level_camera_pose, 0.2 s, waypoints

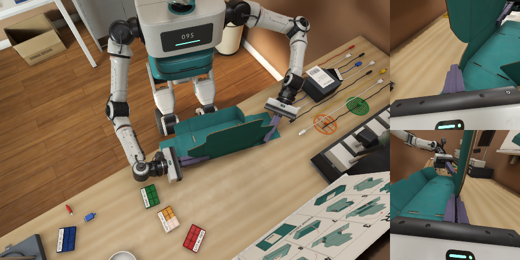R 41 873 311, 93 21 29, 30 0 -95, 3. L 305 893 399, -39 53 -75, -89 0 46, 0. Base. Camera 929, 0 90 44, 100 0 0
R510718328593521529530500405003 L576723350461553425411500546000 B500500500

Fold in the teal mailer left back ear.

R511718328593521529530500405000 L569723356452551429417500556000
